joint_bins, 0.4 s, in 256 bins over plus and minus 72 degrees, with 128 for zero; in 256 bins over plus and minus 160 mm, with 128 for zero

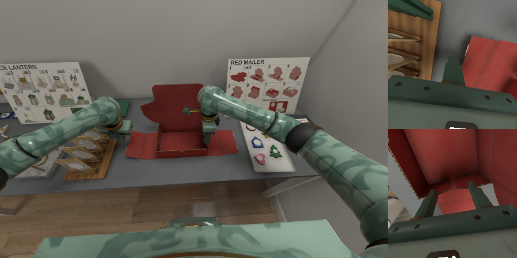R joints 65 20 -68 91 99 -120 14, 491 -75 83, 2 1 -100, 100 0 2, 65. L joints 59 49 -64 101 87 -112 83, 501 311 67, 14 20 -97, 1 -98 -20, 0. Torso joints 294. Base. Head -3 53. Camera 156 -3 571, 60 -3 -80, -5 -100 0

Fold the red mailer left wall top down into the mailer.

128 128 128 128 128 128 128 153 121 126 129 122 118 141 120 0 128 128 128 128 128 128
